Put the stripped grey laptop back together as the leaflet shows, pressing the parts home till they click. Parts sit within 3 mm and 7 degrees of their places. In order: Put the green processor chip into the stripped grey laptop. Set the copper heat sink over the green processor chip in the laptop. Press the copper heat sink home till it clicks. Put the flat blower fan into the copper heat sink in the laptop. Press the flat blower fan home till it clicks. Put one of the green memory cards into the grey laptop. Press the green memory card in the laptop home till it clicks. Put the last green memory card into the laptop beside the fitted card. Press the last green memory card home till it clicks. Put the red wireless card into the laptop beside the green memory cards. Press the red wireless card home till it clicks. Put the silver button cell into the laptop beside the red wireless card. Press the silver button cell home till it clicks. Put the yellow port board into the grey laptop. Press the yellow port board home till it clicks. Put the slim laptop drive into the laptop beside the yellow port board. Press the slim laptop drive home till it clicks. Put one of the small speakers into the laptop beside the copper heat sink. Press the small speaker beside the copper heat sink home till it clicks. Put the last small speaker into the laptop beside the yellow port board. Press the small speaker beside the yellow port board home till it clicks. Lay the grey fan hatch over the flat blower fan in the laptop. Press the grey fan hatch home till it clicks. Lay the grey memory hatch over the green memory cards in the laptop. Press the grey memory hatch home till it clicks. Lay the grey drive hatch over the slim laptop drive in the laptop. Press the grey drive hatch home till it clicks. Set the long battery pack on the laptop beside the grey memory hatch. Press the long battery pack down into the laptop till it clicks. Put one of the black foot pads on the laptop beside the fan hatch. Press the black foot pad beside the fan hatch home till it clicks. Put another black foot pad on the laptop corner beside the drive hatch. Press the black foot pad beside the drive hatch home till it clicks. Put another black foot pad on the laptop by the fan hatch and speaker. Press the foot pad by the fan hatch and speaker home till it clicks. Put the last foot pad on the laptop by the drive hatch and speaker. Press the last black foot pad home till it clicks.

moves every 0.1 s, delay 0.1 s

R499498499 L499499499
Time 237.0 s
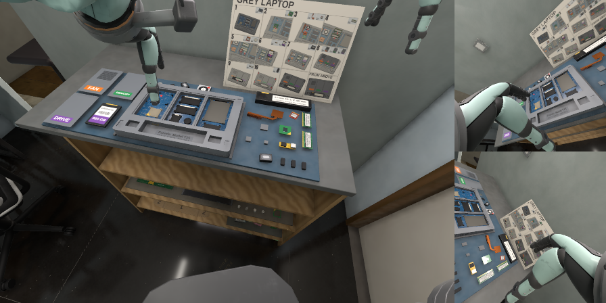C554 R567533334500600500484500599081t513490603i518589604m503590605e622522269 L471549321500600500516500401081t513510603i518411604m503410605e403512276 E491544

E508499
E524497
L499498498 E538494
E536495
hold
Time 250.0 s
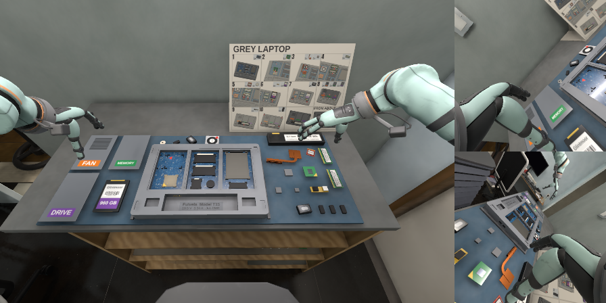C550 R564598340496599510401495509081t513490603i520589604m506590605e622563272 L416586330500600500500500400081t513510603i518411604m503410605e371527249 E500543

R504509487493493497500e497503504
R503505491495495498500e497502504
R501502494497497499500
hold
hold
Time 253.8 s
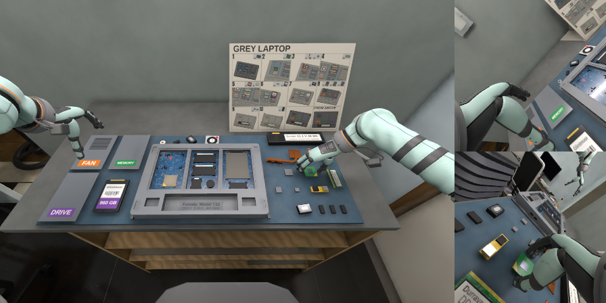C550 R565626335499600500400499500046t513510605i520569605m505569605e618577271 L416586330500600500500500400081t513510603i518411604m503410605e371527249 E500543

hold
hold
Rt500503500i500497500m500497500
Rt500505500i500495500m500495500
Ri500495500m500495500
Rt500505500i500495500m500495500
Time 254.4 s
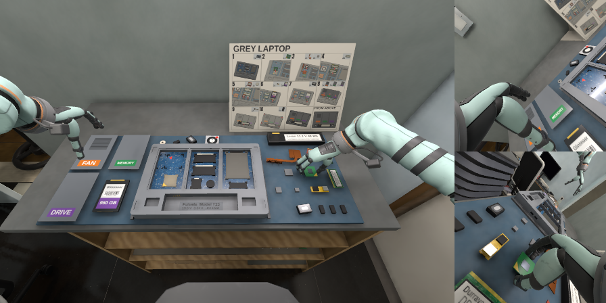C550 R565626335499600500400499500040t513513605i520565605m505565605e618577271 L416586330500600500500500400081t513510603i518411604m503410605e371527249 E500543

Rt500504500i500495500m500495500
Rt500501500i500495500m500495500
Rt500502500i500499500m500499500
Rt500504499m500500499
Rm500500499
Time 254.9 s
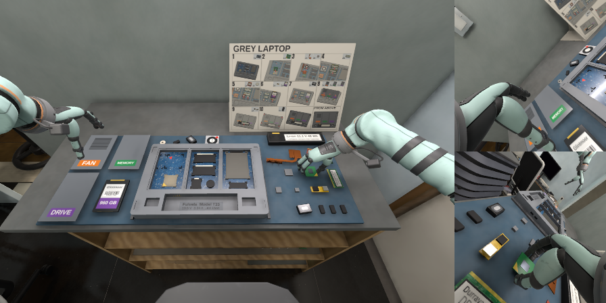C550 R565626335499600500400499500035t513514605i520561606m505561606e618577271 L416586330500600500500500400081t513510603i518411604m503410605e371527249 E500543

R500496499t500506499i500498499m500498499
R499493499
R494486498500502500500
R487481497500505500500
R475481496500511500500
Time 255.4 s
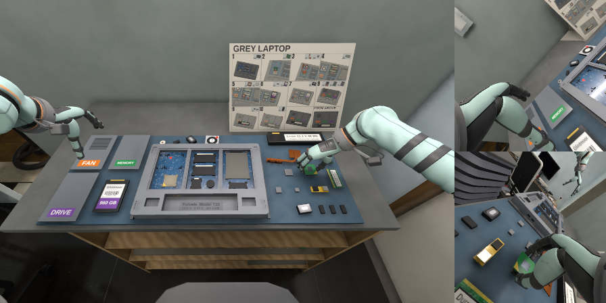C550 R563622334499600500400499502034t513515604i520562605m506562605e618575271 L416586330500600500500500400081t513510603i518411604m503410605e371527249 E500543

R462483495500516500500
R452485494500520500500
R446487494500522501500
R443489494500523501500
R442490493500524501500
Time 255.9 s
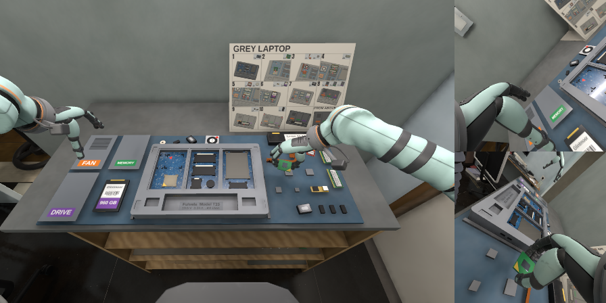C550 R539615332500600500407500537034t513515604i520562605m506562605e616573275 L416586330500600500500500400081t513510603i518411604m503410605e371527249 E500543

R442492493501524501500e468511527
R443494493501524500500e459515529
R442494493500524501500
R442495494500525501500
R443496494500525500500
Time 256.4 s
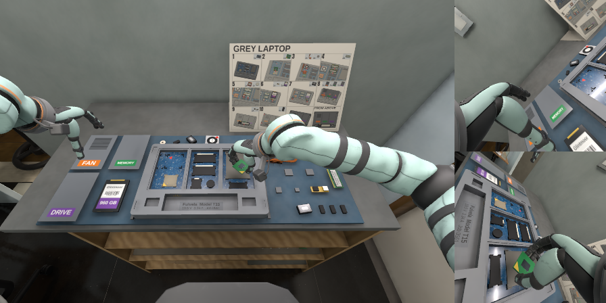C550 R507612329499600500433499574034t513515604i520562605m506562605e597577291 L417586330500600500500500400081t513510603i518411604m503410605e371527249 E500543

R443497493500524500500
R443499493501524500500t501504500m500497500
R443500493501524500500
R447502493500523500500
R452504494500521500500
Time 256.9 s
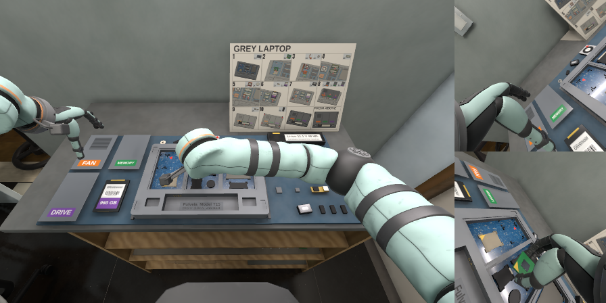C550 R475611326500600501474499596035t513515605i520562605m506562606e560579301 L417586330500600500500500400081t513510603i518411604m503410605e371527249 E500543

R461506495501517500500
R471507495501513501500
R483508497500508501500
R493507499500504500500e489496497
R499505499e496493501
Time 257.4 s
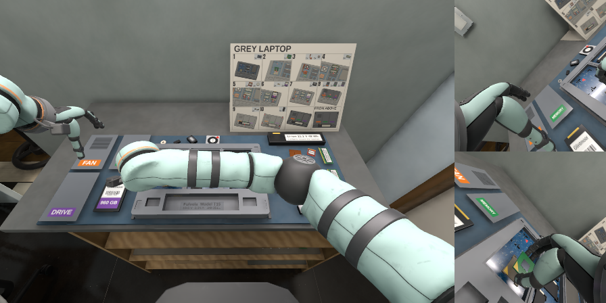C550 R458616324500600501499499600035t513515605i520562605m506562606e534578297 L417586330500600500500500400081t513510603i518411604m503410605e372527249 E500543

R501503499e499494502
Re500496501
hold
hold
hold
hold
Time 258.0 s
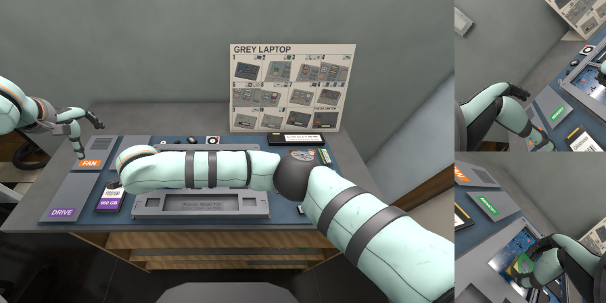C550 R457618324500600501499499600035t513515605i520562605m506562606e533576297 L417586330500600500500500400081t513510603i518411604m503410605e371527249 E500543

hold
R502498498
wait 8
R501501499500499498500
R501504500500499495500e493493501
R501507500e494491502
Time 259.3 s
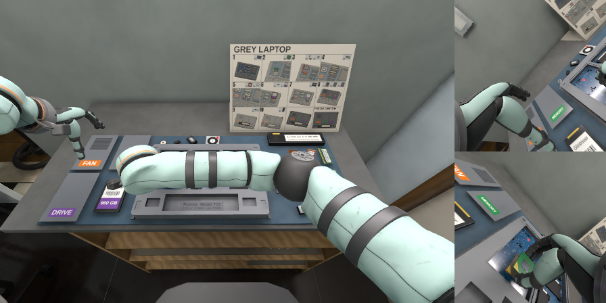C550 R458618324502600501498499600035t513515605i520562605m506562606e532575297 L417586330500600500500500400081t513510603i518411604m503410605e371527249 E500543

R500507500e497494501
R501505499e498495501
R502503498e499495501
hold
hold
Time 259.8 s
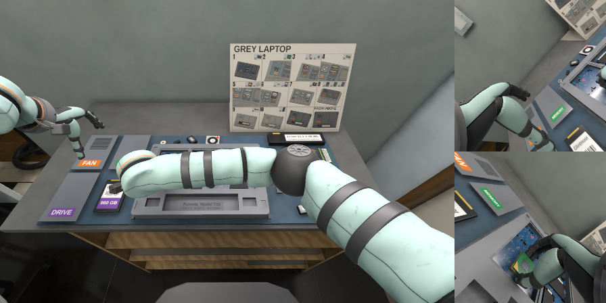C550 R458622324504600501498499600035t513515605i520562605m506562606e532572298 L417586330500600500500500400081t513510603i518411604m503410605e371527249 E500543

hold
R501499499t500502499i500499500m500499499
Rt500501500i500499500m500499500e498494502
R501499499t500499500i500501500m500501500
Rt500498500i500502500m500502500
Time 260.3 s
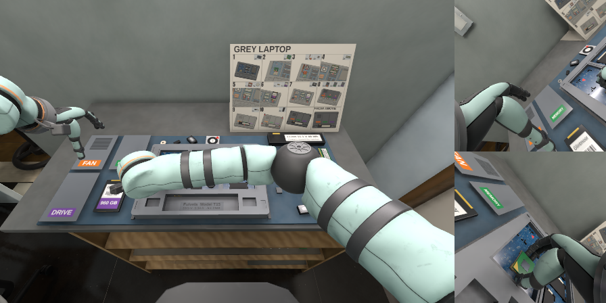C550 R458622324504600501498499600035t513514605i520562605m506562606e532571298 L417586330500600500500500400081t513510603i518411604m503410605e371527249 E500543

R501496499500500501500t500497500i500503500m500503500
R501494499500500502500t500496500i500503500m500503500e502492503
R502492499499500503500
R502491499499500503500
Rm500501500
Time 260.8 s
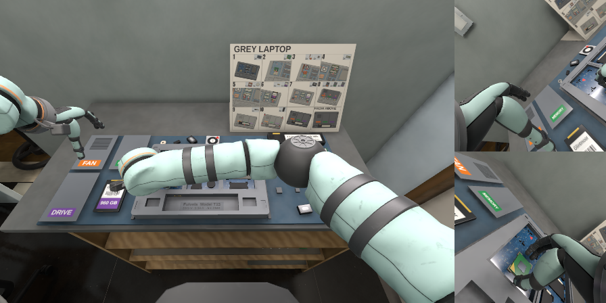C550 R458620325501600500498500600042t513511605i520566605m506566606e533568300 L417586330500600500500500400081t513510603i518411604m503410605e371527249 E500543

R501497499500500501500t500501500m500502500
Ri500501500m500501500
hold
R501498499t500498500i500503500m500503500
R501494499t500493500i500508501m500507500
R501490499
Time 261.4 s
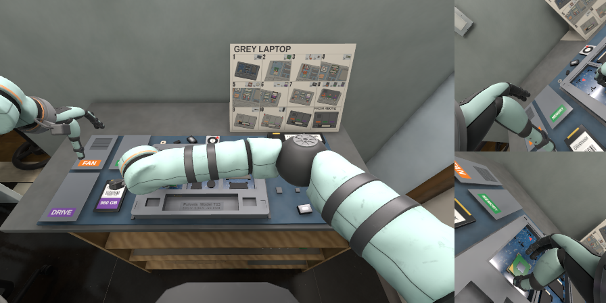C550 R458619324500600500498500600045t513510605i520568605m506568606e534568300 L417586330500600500500500400081t513510603i518411604m503410605e371527249 E500543

R501492499i500505500
hold
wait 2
Ri499501500
Rt500496500i498505500m499490497
Rt500491500i496510500m498474485
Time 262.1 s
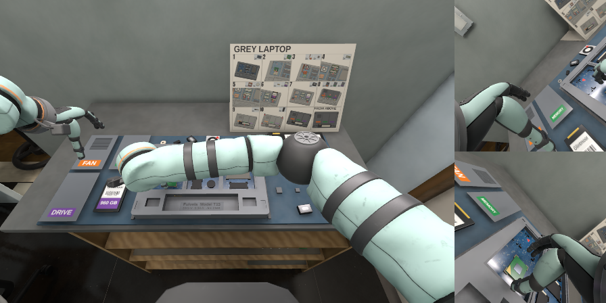C550 R458617325500600500498500600057t513504605i520575605m506574606e534567300 L417586330500600500500500400081t513510603i518411604m503410605e371527249 E500543

Rt500487499i494512499m499467469
Rt500489498i495510498m500474465
Rm501488475
Rt500497499i498501499
Rm501498494
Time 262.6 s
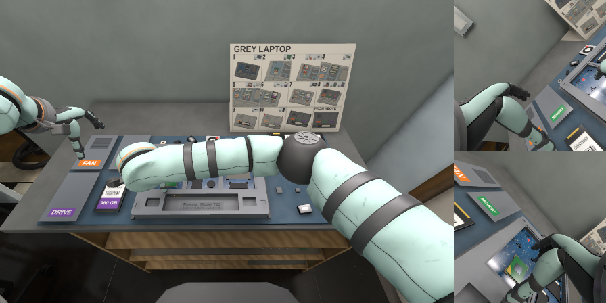C550 R458617325500600500498500600059t513491603i514587604m505537568e534567301 L417586330500600500500500400081t513510603i518411604m503410605e371527249 E500543

Rm500500496
Ri500503499
hold
R502498499t500507501i500497500m500500499
R503494499500499500500t500511498i500491496
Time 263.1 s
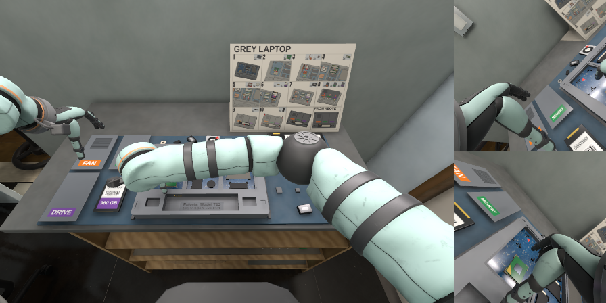C550 R458617325500600500498500600060t513490603i513587605m505537563e534567301 L417586330500600500500500400081t513510603i518411604m503410605e371527249 E500543

R506490500500497500500t500514493i500488492
R516488503500494501500t500514487i500491489
R527487506500490501500t500509491i500494492
R539488509500485501500t499503499i500497499m500500499
R548490511499481502500t499499499i500500498m501500500
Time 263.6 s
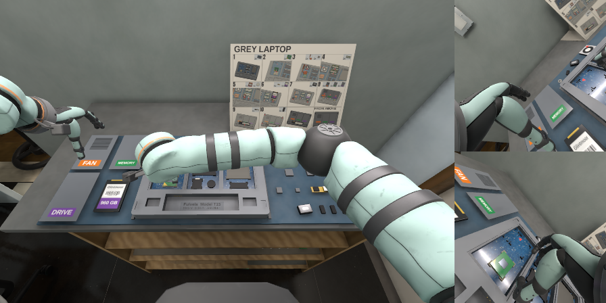C550 R467612327499600500485500599033t513509593i513571595m505537562e543565304 L417586330500600500500500400081t513510603i518411604m503410605e372527249 E500543

R555492513499479502500t500500499i500501500m500500501
R558494514499477502500t500502499i500498499m500500499
R559497514499476501500t500499499i500499497m499500500
R560499514498476501500t500501499i500501500
R560501515498476502500t500503499i500499500m500500499
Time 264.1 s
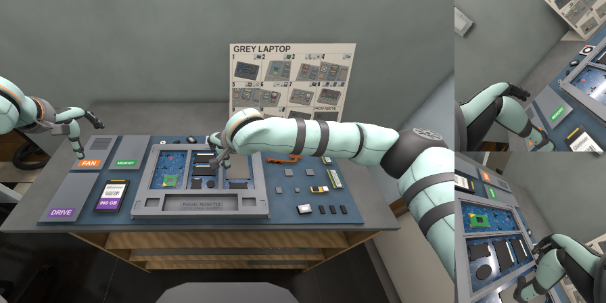C550 R497609334496600497445500584032t513509593i513570594m505537562e581566302 L417586330500600500500500400081t513510603i518411604m503410605e371527249 E500543

R560502515499476502500t500501499i500501500m501500500
R559503515499476501500t500502500i500497499
R559505515498476500500t500504499i500495498m500500498
R559507515498475500500t500505499i501493498m500500497
R557510515498476501500
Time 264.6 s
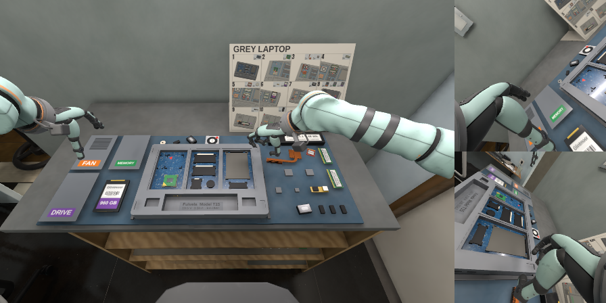C550 R530612343496600492414501551027t513512592i513567593m505537561e606564289 L416586330500600500500500400081t513510603i518411604m503410605e371527249 E500543

R552513513498478501500t500496499i500503499m500500502
R547515511499479500500
R536517508499483500500m500500503
R525517505499489499500t500498500
R514514502500494499500
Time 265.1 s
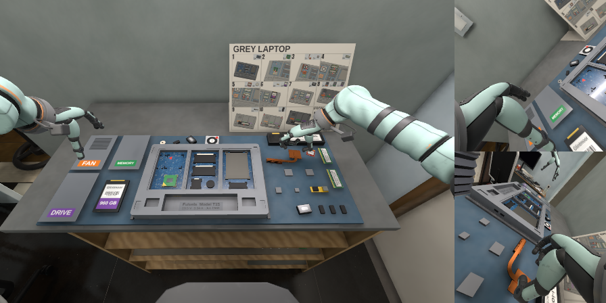C550 R555621350497599488401499517030t513510591i513568592m505537562e607569287 L416586330500600500500500400081t513510603i518411604m503410605e371527249 E500543

R505510500500497499500
R501506499
R501502499
R500500499
hold
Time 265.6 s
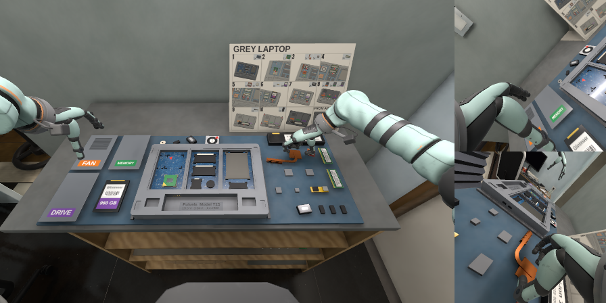C550 R558625350499599487401500512031t513509591i513569592m505537562e605571288 L416586330500600500500500400081t513510603i518411604m503410605e371527249 E500543

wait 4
R499499499
hold
hold
hold
R501501498501500500500
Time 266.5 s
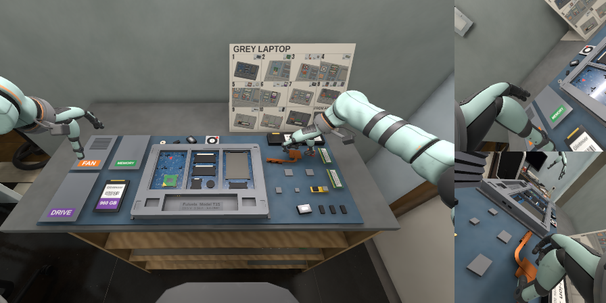C550 R557625351499599487401501513031t513509591i513569592m505537562e604572288 L416586330500600500500500400081t513510603i518411604m503410605e371527249 E500543

R501505497502499501500
R501507498
R500507499
R500505499
R500503499
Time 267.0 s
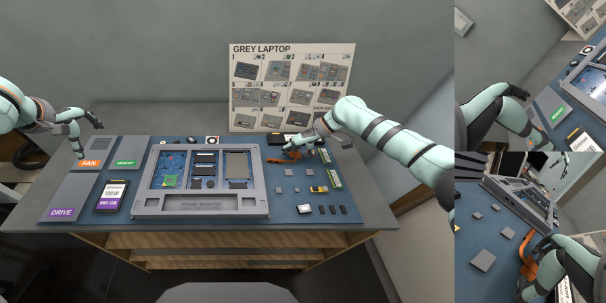C550 R557629350498599489401499512031t513509591i513569592m505537562e604574287 L416586330500600500500500400081t513510603i518411604m503410605e371527249 E500543

hold
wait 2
Rt500505500i500495500
hold
Ri501495500
Rt501504500i501495500
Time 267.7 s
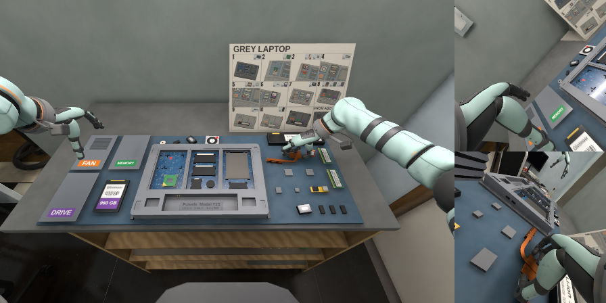C550 R557630350498599489401500512026t513513591i513565592m505537562e604574287 L416586330500600500500500400081t513510603i518411604m503410605e371527249 E500543

Ri501495500
Rt500501499i500497499
Rt500503499i500496499m500500499
Rt500505498i500494498m500500498
R500497499t500507498i501494498m500500497
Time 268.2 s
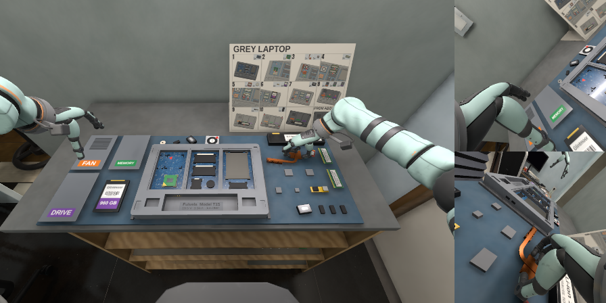C550 R557630350498599489401499512023t513514591i514562592m505537562e604574287 L417586330500600500500500400081t513510603i518411604m503410605e371527249 E500543

R501495499i501493498
R500492499t500508498i501492497m500500498
R500489499i501491497m500500498
R500488499t501508498i502490497
R500488498
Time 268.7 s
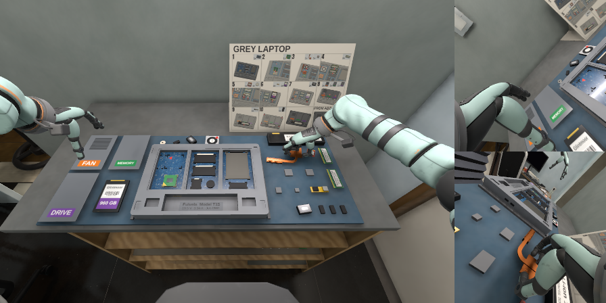C550 R558627350498599489401500512022t513515591i514562592m505537559e605573287 L416586330500600500500500400081t513510603i518411604m503410605e371527249 E500543

R500490499t501510497i502489496m500500499
Rt500511497i501488496
Rt500512497i501487495m500500499
hold
Rt500514496i502486494m500500499
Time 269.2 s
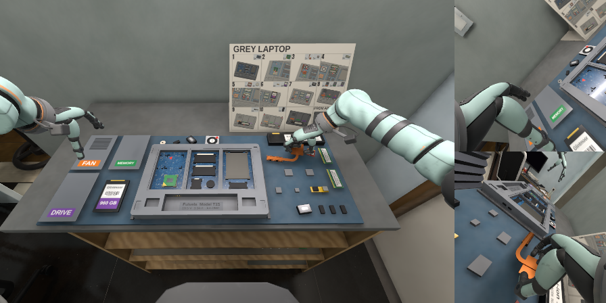C550 R557624350498599489401500512022t514515591i514562592m505537557e605571287 L416586330500600500500500400081t513510603i518411604m503410605e371527249 E500543

R500496498
R499492498t501515495i503485493m500500499
R496485498499502500500
R491478496499504500500
R481474494498508500500t501517494i503483492m500501499
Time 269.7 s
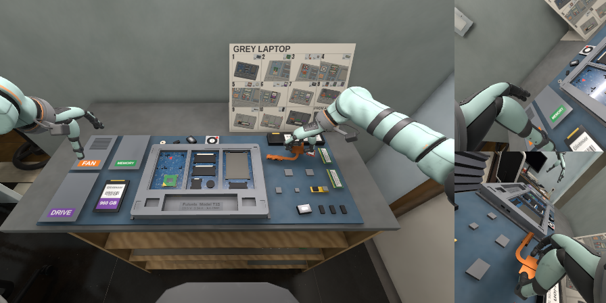C550 R557621350498599488401500513022t513515591i514562592m505537556e606570287 L416586330500600500500500400081t513510603i518411604m503410605e371527249 E500543

R469473492497513501500
R458475489496516501500
R451479486495519502500t501518494i502481491m500500499
R447484485494521503500
R445488485494522503500t501520493i503480490m500500499e488489512
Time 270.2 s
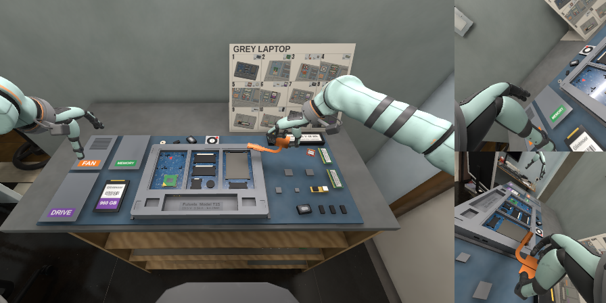C550 R538608345494598483408501538022t513515591i514562592m505538555e607563288 L416586330500600500500500400081t513510603i518411604m503410605e371527249 E500543

R445492486495522503500
R445495485495522504500
R445497484495523504500
R445498484496523504500
R445500485497522505500
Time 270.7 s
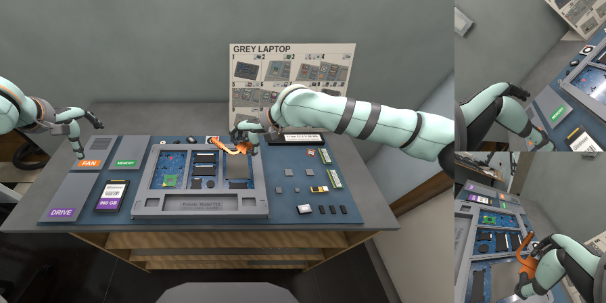C550 R507605337480595478432503573022t513515591i513562592m505538554e597558296 L417586330500600500500500400081t513510603i518411604m503410605e371527249 E500543

R445503485497522506500
R445505484497523506500
R446507484498523505500
R448509485499522505500
R451512486499520505500
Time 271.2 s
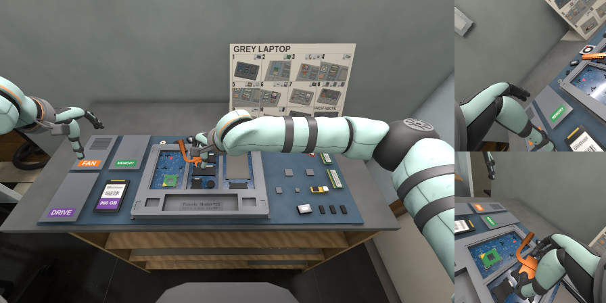C550 R475607329463592484468504595022t513515591i513562592m505538554e574564304 L417586330500600500500500400081t513510603i518411604m503410605e371527249 E500543

R459514488499517505500
R470515490500513504500
R482515493501509502500
R491512496
R497507498500502501500
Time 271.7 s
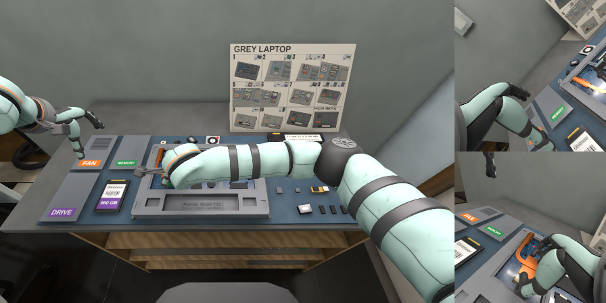C550 R455616324453588495497504600022t513515591i513562592m505538554e551575302 L417586330500600500500500400081t513510603i518411604m503410605e371527249 E500543

R500504499
hold
R501499499
hold
hold
hold
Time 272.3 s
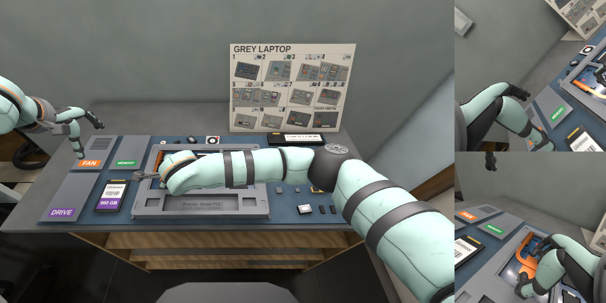C550 R454618324452588495498504600022t513515591i513562592m505538554e550576302 L417586330500600500500500400081t513510603i518411604m503410605e371527249 E500543

hold
R502498500
hold
R502498499
hold
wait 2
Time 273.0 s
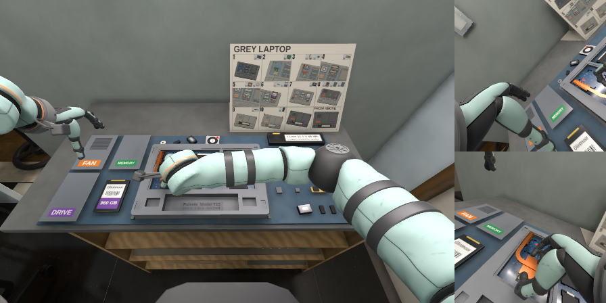C550 R454618324452588495498504600022t513515591i513562592m505538554e551576302 L417586330500600500500500400081t513510603i518411604m503410605e371527249 E500543

R501500500503499501500
R501502501505499502500
R502503500504499502500
R502504499t501521492i504479490m500500499
R501505499
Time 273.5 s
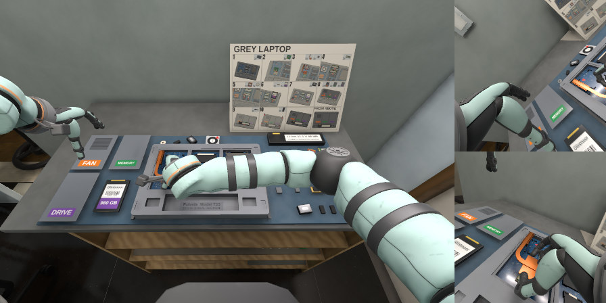C550 R455620325451587499496499600022t513515591i513562592m505538554e552578301 L417586330500600500500500400081t513510603i518411604m503410605e371527249 E500543

R500505499
R501504499
R501502499
R501500499
hold
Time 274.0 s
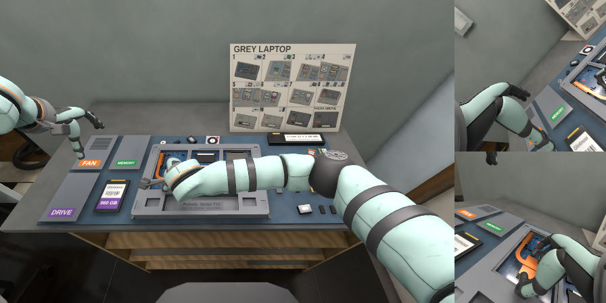C550 R454622325451587499496499600022t513515592i514562592m505538553e552580300 L417586330500600500500500400081t513510603i518411604m503410605e371527249 E500543

hold
R501499499t500511497i502489496
Rt500500499i500499500
R501499499t500499500i500501500
Rt500498500i500502500
Rt500497500i500503500
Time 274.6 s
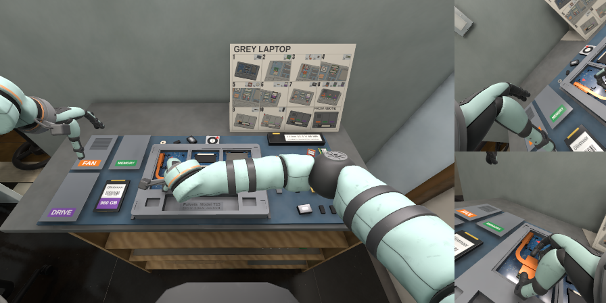C550 R454623325451587499496499600023t513514591i514562592m505538553e552580300 L417586330500600500500500400081t513510603i518411604m503410605e371527249 E500543

R501499499500500498500t498496500i499504500
R499498499501500488500t498494500i499505499m500499503
R498496499501500477500t497494500m500499506e467478503
R496495498501500468500m500499506e453472499
R496495498501500465500t500499499m500500505e445470493
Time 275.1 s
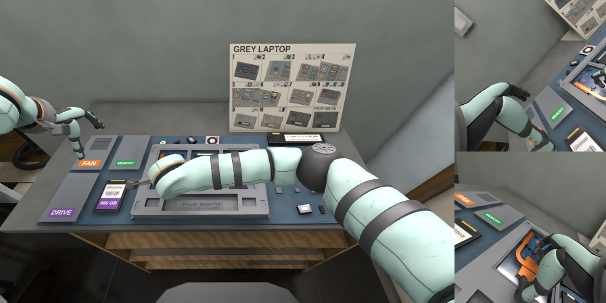C550 R454623325473596499496499600031t512509591i513568592m505537557e544575301 L417586330500600500500500400081t513510603i518411604m503410605e371527249 E500543

R498496498501501477500t502502500m500500504e463479493
hold
R502497499t501502500
hold
Rt500501500i500497500
